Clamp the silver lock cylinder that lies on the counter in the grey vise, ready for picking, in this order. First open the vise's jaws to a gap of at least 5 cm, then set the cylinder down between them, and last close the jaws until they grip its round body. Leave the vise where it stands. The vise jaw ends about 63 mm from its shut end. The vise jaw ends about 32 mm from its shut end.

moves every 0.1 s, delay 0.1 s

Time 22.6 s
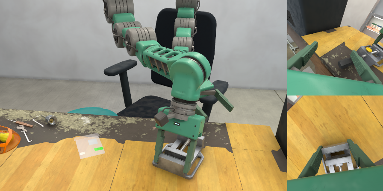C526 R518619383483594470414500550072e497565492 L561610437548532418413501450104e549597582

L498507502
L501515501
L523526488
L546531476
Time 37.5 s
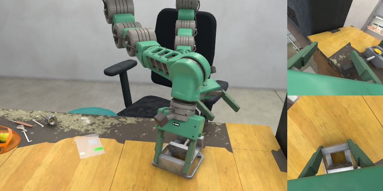C526 R518619383483594470413500550072e497565492 L565611441548532418414500450104e551597586

L537529481
L549530476
L536516484
L502496503
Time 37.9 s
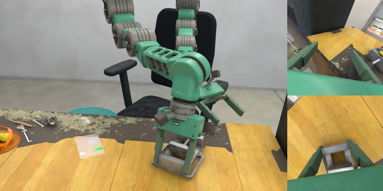C526 R518619383483594470413500550072e497566492 L574615436548530417414498450103e554596583

L465481524
L453478529
L471487518
hold
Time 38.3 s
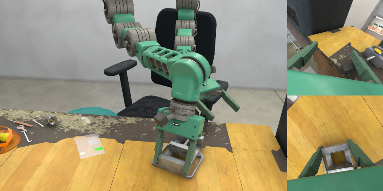C526 R518619383483594470413500550072e497565492 L565611442548532418414500450104e551597587

L501499500
hold
L499502502
L499507503
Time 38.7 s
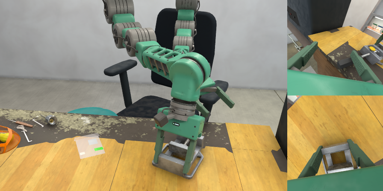C526 R518619383483594470414500550072e497566492 L564610443548531418414501449104e550597587

L501515501
L524524487
L546532476
L545524479
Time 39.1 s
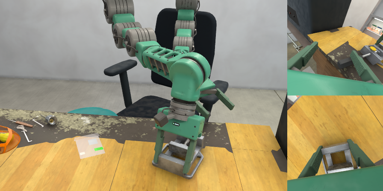C526 R518619383483594470414500550072e497566492 L564611442548530418414499449103e551598587

L521507493
L481488515
L454479530
L457488527
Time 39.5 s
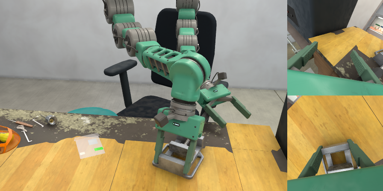C526 R518619383483594470413500550072e497566492 L574615437548532418414500449104e554595583

L483506512
L523523489
L547533476
L544523478
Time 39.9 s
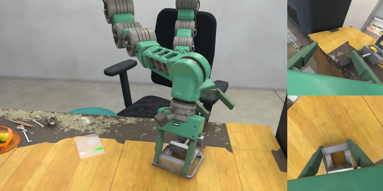C526 R518619383483594470413500550072e497566492 L566612441548530418414499449102e551598587

L520507493
Re500499499 L481487515e493508509
L454479530
L457489526
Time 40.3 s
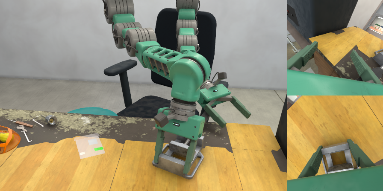C526 R518619383483594470413500550072e497566492 L574614437548532418414500449104e554596583

L484506511
L523523489
L545532476
L544523478
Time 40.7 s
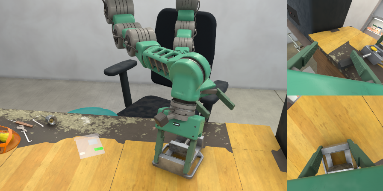C526 R518619383483594470413500550072e497565492 L566612442548530418414499449103e551599587

L521506493
L481487515
L454479530
L457488526
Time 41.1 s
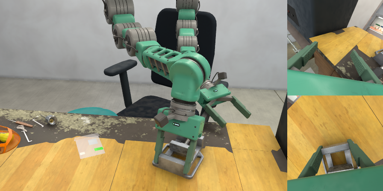C526 R518619383483594470413500550072e497565492 L575615437548532418414500449104e554596584

L484506511
L522523489
L546532476
L544523478
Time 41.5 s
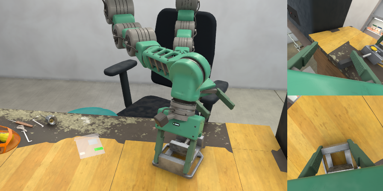C526 R518619383483594470413500550072e497565492 L565611443548530418414499449103e551599588

L522506492
L481487515
L454479530
L457489526
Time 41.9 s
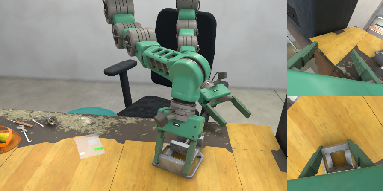C526 R518619383483594470413500550072e497565492 L575614438548532418414500449104e554597584

L483506511
L523523489
L547532476
L545523478
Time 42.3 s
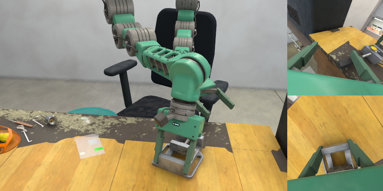C526 R518619384483594470413500550072e497565492 L565611444548530418414499449103e552599588

L521506492
L481487514
L454479529
L458488526
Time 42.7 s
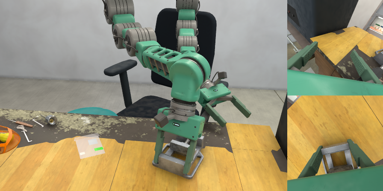C526 R518619383483594470413500550072e497565492 L575615438548532418414500449104e554597585

L485506511
L523523489
L546532476
L544523478
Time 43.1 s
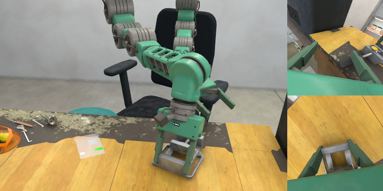C526 R518619383483594470413500550072e497565492 L565611444548530418414499449103e552599588

L521506493
L481487515
L454478529
L459481525
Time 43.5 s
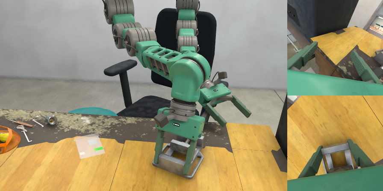C526 R518619383483594470413500550072e497565492 L575615438548532418414500449104e554597585

hold
L500498502
hold
L500500501
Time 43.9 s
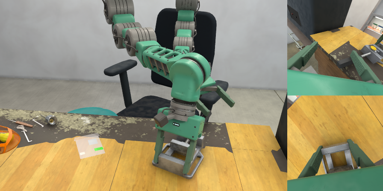C526 R518619384483594470414500550072e497565492 L565610445548532418414501449104e551599589

L499504502
L498510503
L511520495
L537530480
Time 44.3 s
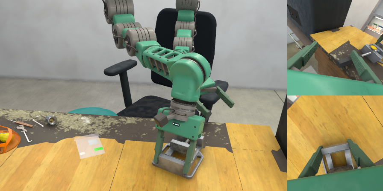C526 R518619384483594470414500550072e497565492 L564611445548531418414500449104e551599590

L549530476
L536516484
L501497504
L464481525
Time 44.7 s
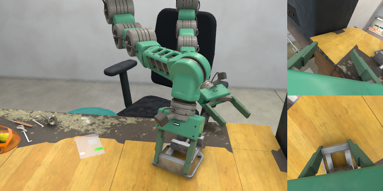C526 R518619383483594470413500550072e497565492 L577616437548531418414498450104e556596584

L452482530
L467497520
L504516500
L537530481
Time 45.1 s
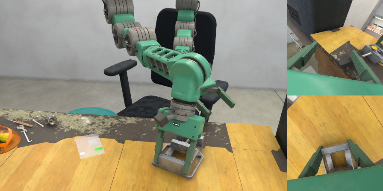C526 R518619384483594470413500550072e497565492 L565611445548531418414500449104e551599590

L547529476
L535516484
L501496504
L465481524
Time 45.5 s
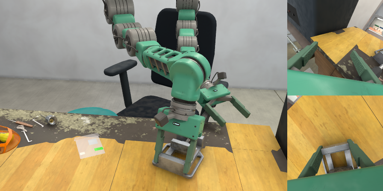C526 R518619383483594470413500550072e497565492 L578616437548531418414498450104e556596584

L452483530
L468497520
L504516500
L537530480
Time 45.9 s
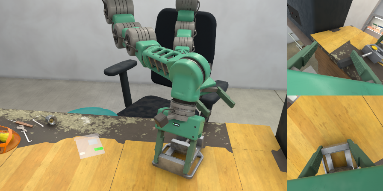C526 R518619384483594471413500550072e497565492 L565611445548531418414500450104e551599590

L547529476
L535515484
L501496504
L465481524
